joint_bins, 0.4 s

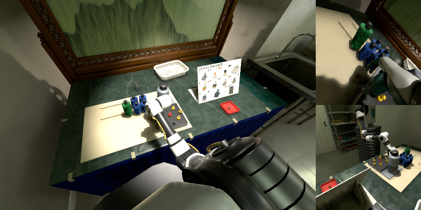R joints 11 8 98 13 -72 -8, 501 -258 85, 0 0 -100, 99 16 0, 43, tips 15 18 124, 24 76 125, 6 76 125, -10 40 66, -21 39 59. Torso joints 396. Base. Head -32 49. Camera 64 -44 745, 55 -34 -76, -52 -85 0

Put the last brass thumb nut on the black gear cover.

130 127 108 141 142 101 115 128 128 128 128 128 128 128 128 128 128 128 128 128 128 128 128 128 128 128 128 128
